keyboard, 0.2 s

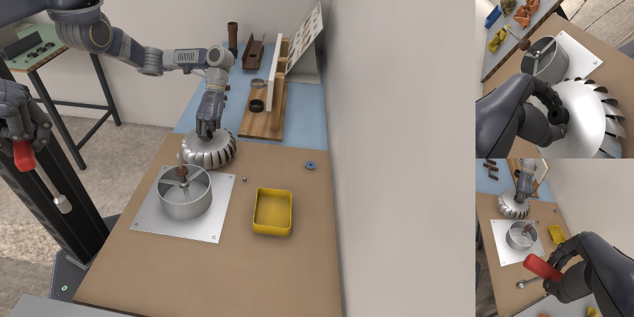R -327 280 327, 0 100 0, 83 0 55, 16, tips 15 29 124, 24 60 125, 6 60 126, -10 43 56, -22 41 51. L -101 576 726, 0 100 -1, 28 1 96, 28, tips 14 -24 124, 24 -67 126, 6 -67 126, -11 -43 56, -22 -42 51. Base. Camera 665, 0 69 72, 100 0 0

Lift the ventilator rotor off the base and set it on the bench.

R> x15 L> r1 e1 z4 thumb 0 5 0 index 0 -4 0 middle 0 -4 0
